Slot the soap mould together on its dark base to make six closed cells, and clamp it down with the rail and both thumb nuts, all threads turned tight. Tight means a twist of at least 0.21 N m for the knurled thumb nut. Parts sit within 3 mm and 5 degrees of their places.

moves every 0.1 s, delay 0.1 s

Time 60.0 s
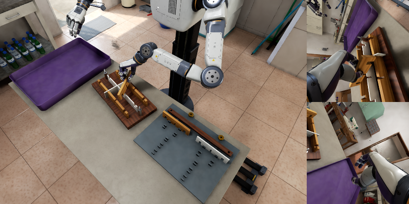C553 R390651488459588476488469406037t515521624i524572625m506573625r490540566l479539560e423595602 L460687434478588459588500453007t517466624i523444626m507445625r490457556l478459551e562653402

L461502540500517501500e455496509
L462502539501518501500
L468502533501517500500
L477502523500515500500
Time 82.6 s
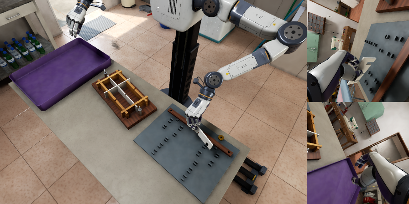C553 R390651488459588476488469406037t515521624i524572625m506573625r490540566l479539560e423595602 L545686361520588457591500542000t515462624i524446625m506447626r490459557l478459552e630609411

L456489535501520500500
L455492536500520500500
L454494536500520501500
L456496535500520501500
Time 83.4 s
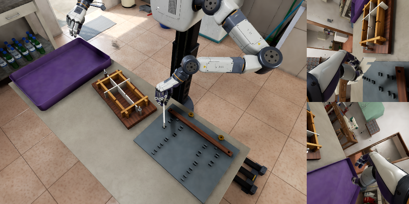C553 R390651488459588476488469406037t515521624i524572625m506573625r490540566l479539560e423595601 L511680387496588453600500492000t515462624i524446625m506447626r490458556l478458551e617636407

L455503535501520500500
L455503536501520500500
L456503535500520501500
L457505533500520501500
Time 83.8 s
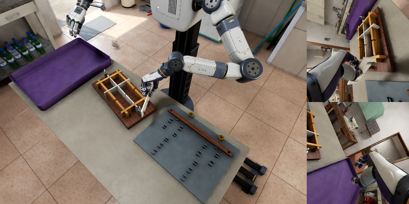C553 R390651488459588476488469406037t515521624i524572625m506573625r490540566l479539560e423595601 L490681403482589457593500462000t515462624i524446625m506447626r490458556l478458551e601647404

L459507532500520501500
L461508530500520500500
L465509527500520500500
L473510521501518500500
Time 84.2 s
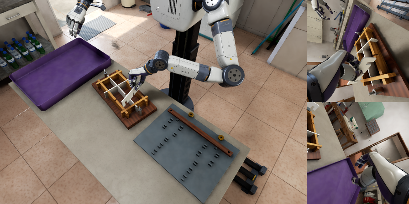C553 R390651488459588476488469406037t515521624i524572625m506573625r490540566l479539560e423595602 L473684417471588463579500438000t515462624i524446625m506447626r490458556l478458551e584653403

L481510514501514501500
L490510508500509501500
L496508503500505501500
L500505501500502500500
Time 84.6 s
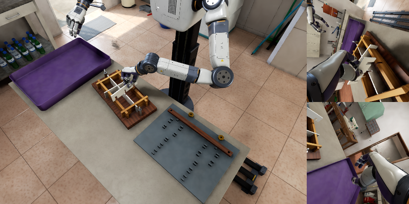C553 R390652488459588476488469406037t515521624i524572625m506573625r490540566l479539560e423595602 L464688423464588470566501425000t515462624i524446625m506447626r490458556l478458551e575655403

hold
L500501500
hold
hold
L501501500500501501500
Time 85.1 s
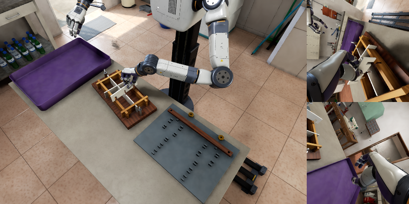C553 R390651488459588476488469406037t515521624i524572625m506573625r490540566l479539560e423595602 L464689423463588471563501423000t515462624i524446625m506447626r490458556l478458551e574655403

L501502500499502502500
L502504500498504502500
L502505500497505503500
L501506500497504503500
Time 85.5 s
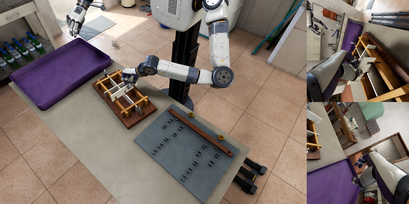C553 R390651488459588476488469406037t515521624i524572625m506573625r490540566l479539560e423595602 L464690424461587471561501421000t515462624i524446625m506447626r490458556l478458551e576655403

L501505501498503503500
L500505501499502502500
L500506500
L500508500
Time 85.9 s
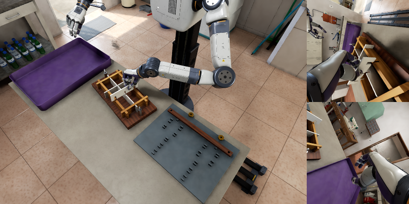C553 R390651488459588476488469406037t515521624i524572625m506573625r490540566l479539560e423595602 L464692424456585470557501418000t515462624i524446625m506447626r490458556l478458551e577655403

L500508500
L500509500501500499500
L500510500501500498500
L500510500501500498500
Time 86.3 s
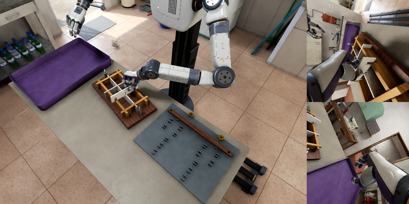C553 R390651488459588476488469406037t515521624i524572625m506573625r490540566l479539560e423595602 L464695424456585470557501418000t515462624i524446625m506447626r490458556l478458551e577656404

L499508500
hold
L500501500
hold
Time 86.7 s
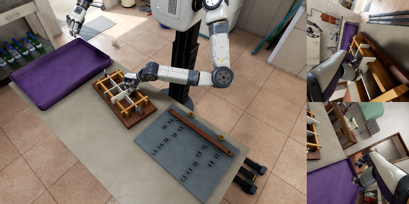C553 R390651488459588476488469406037t515521624i524572625m506573625r490540566l479539560e423595602 L464699424458586471557501418000t515462624i524446625m506447626r490458556l478458551e577657405

hold
hold
L500500499501500500500
L501502499
L501503499
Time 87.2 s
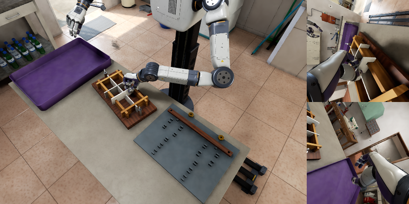C553 R390651488459588476488469406037t515521624i524572625m506573625r490540566l479539560e423595602 L464699423458586472557501418000t515462624i524446625m506447626r490458556l478458551e577657405

L501506500
L500509501
L500512501
L500514500
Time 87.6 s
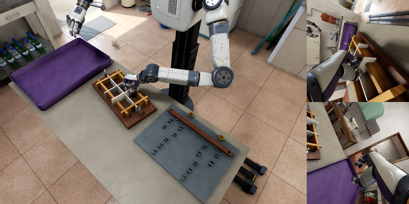C553 R390651488459588476488469406037t515521624i524572625m506573625r490540566l479539560e423595602 L465702424458586472557501418000t515462624i524446625m506447626r490458556l478458551e577657405

L500512500
L500509500
L500505500
hold
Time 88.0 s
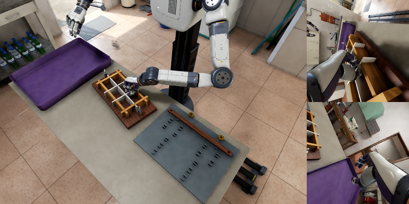C553 R390651488459588476488469406037t515521624i524572625m506573625r490540566l479539560e423595602 L464706424458586472557501418000t515462624i524446625m506447626r490458556l478458551e577659406

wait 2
L500501500t500494498i499503499m500504498
L500500500t501500500i500500501m500501500
Lt500502500i500498500m500498500
L500499500t500504500i500496500m500496500
L500494499t500508500i501490500m500488499r500501502l500501501
